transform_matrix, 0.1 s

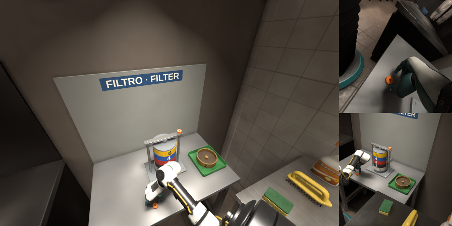R 366 -206 40, 0 0 -100, 27 96 0, 25, tips 14 19 124, 15 75 125, 6 44 74, -10 40 66, -21 39 59. Base. Camera 61 -61 790, 66 -54 -52, -63 -78 0
matrix: -0.962 0.273 0.000 0.366 0.273 0.962 0.002 -0.206 0.001 0.002 -1.000 0.040; gripper: 0.025; thumb: 0.014 0.019 0.124; index: 0.015 0.075 0.125; middle: 0.006 0.044 0.074; ring: -0.010 0.040 0.066; little: -0.021 0.039 0.059
base: 0.000 0.000 0.000

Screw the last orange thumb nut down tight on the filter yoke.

matrix: -0.962 0.273 0.000 0.364 0.273 0.962 0.002 -0.208 0.001 0.002 -1.000 0.030; thumb: 0.015 0.019 0.124; index: 0.014 0.074 0.125
